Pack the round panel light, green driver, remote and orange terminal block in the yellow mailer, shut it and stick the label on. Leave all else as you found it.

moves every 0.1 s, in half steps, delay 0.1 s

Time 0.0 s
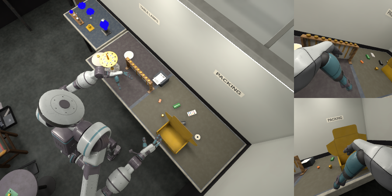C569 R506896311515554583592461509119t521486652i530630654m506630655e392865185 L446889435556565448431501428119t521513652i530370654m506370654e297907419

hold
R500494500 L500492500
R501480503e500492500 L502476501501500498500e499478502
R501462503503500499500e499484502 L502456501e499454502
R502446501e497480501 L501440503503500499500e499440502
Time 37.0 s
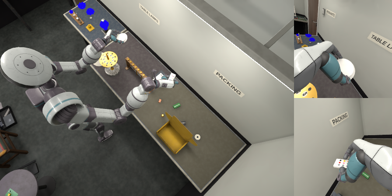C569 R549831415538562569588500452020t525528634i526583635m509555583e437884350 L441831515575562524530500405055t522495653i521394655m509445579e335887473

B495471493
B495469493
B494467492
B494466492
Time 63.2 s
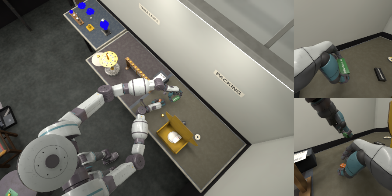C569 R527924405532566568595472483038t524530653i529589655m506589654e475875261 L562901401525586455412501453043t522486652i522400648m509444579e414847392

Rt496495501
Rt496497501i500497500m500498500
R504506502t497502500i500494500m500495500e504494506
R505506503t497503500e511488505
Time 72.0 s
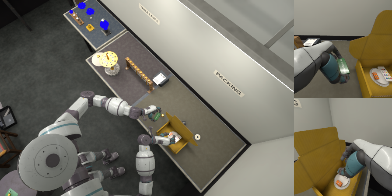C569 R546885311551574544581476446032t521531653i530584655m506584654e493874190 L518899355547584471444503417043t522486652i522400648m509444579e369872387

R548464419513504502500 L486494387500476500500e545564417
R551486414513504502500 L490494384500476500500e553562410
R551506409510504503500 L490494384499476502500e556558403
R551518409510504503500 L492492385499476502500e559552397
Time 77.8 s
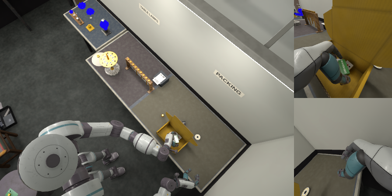C569 R587891241551562560576500435044t521526653i530591655m506591654e481843128 L560917311558581510516501401054t522493653i521391655m509446584e431883327

L484422488m500500506e508490511
L482418487m500499504e511490510
L483418485e513488506
L485428486m500500501e514488503
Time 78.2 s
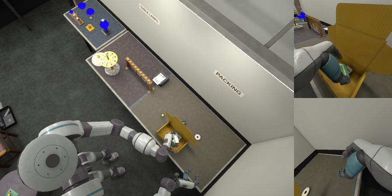C569 R587891241551562560576500435044t521526653i530591655m506591654e481843128 L556900308558581510516501401055t521494654i521391655m509446592e432881329

L490442488m500500501e513490502
L494472495
L498490499
hold
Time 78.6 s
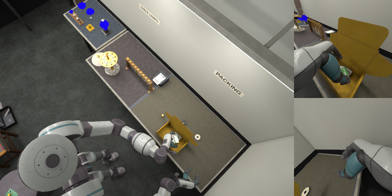C569 R587891241551562560576500435044t521526653i530591655m506591654e481843128 L554891306558581510516501401055t521493654i521391655m509446593e434880330

hold
hold
Lt500502500i501496500m500500505
Lt500508500i504491501m499497524
Lt500515499i506487500m497472550
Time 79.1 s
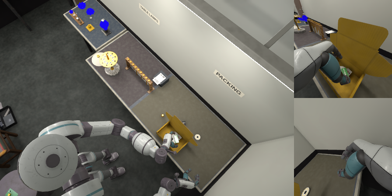C569 R587891241551562560576500435044t521526653i530591655m506591654e481843128 L554890306558581510516501401056t521494654i522389655m509446596e434879329

Lt501516499i507487500m497434555
Lt500513498m498436536
Li503493499m500456512
Li501496499m501479500
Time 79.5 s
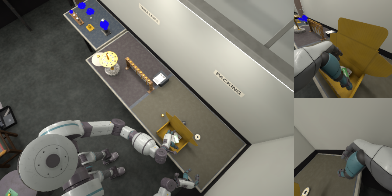C569 R587891241551562560576500435044t521526653i530591655m506591654e481843128 L554890306558581510516501401112t521512652i529374655m505385655e434879329

Lm500489500
hold
Lm500497500
hold
hold
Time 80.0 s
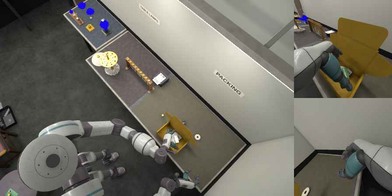C569 R587891241551562560576500435044t521526653i530591655m506591654e481843128 L554890306558581510516501401119t521514652i530370654m506370655e434879329

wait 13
R498498504500498500500 L496498503t500497501i500503501
R501490516501488498500 L475484515499506493500t500492502i500506501m500504500
R507480532502478496500 L450468529499512488500t500488501i500509501m500507500
R509472545503470495500 L430456544499520484500t500487501i500510500m500510500e425520586
R509470551504464495500 L424448556498524481500t500490500i500510500m500511500e412514604
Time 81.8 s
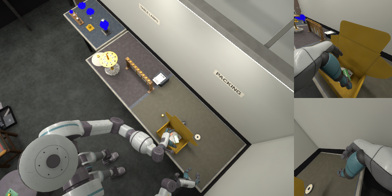C569 R588889244547561565581500442044t521526653i530591655m506591654e482842128 L550887309561579508512500401111t521506654i530377655m506373655e429882335

R508470553505462494500 L428448570497526479500t500490500i500510500m500511500e399506611
R510470552505462494500 L437452578497526479500t500490500i500510500m500511500e392498612
R512468553506462496500 L451456587498528477500t500489500i500511500m500511500e387486614
R512470553506462496500 L464460596498528477500t500490500i500511500m500511500e382472614
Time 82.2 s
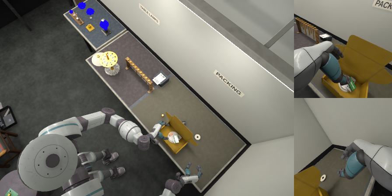C569 R589883256530557577594497465044t521526653i530591655m506591654e485838129 L535875322573569494494498400085t521493654i530390655m506387655e408883358

R511470554504462495500 L480466606498528477500t500491500i500511500m500511500e387460609
R510468552504462495500 L493472606498528477500t500492500i500511500m500511500e394452598
R510476543504468495500 L503484590498522481500t500492500i500505500m500511500e417456575
R510478534504476495500 L510488571498516486500t500493500i500505500m500505500e443464552
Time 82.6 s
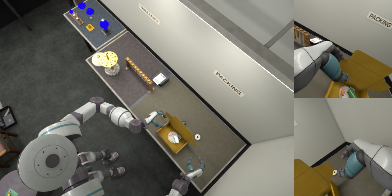C569 R590876268509554584600495492044t521526653i530591655m506591654e493831132 L530868342580556478473500404060t521482654i529403655m506400655e385876380

R507484528503480499500 L513492560497514488500t500498500i500503500m500505500e458470540
R505486527503480499500 L512496553498512490500t500497500
R506484523502484496500 L510496543499508493500t500498499i500503499
R506488521501486498500 L509500531498506495500t500500499i500501500
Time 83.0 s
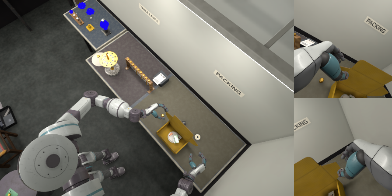C569 R591872274496551586599493508044t521526653i530591655m506591654e501821136 L533865355582548468463502407048t521477654i529408655m506408655e376869390

R502490519501486498500 L508502524498504495500t500499500
R505486518501488498500 L506498523500504496500
R502492519501488498500 L506498523500504496500
R505488522501486498500 L506498519500504496500
